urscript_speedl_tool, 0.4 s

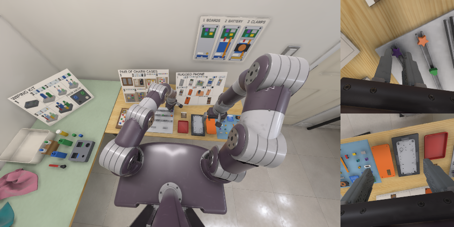R 264 661 312, 0 100 0, -100 0 6, 94. L 8 875 521, 0 100 0, -67 0 -74, 23. Base. Camera 1711, 0 88 48, 100 0 0

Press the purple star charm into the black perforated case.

speedl(in_tool([0.000, 0.000, 0.000, 0.00, 0.00, 0.00]), a=5) # right
rq_move(0) # right
speedl(in_tool([0.001, -0.001, 0.010, 0.00, 0.00, 0.00]), a=5) # left
rq_move(192) # left
set_base([0.000, 0.000, 0.000])
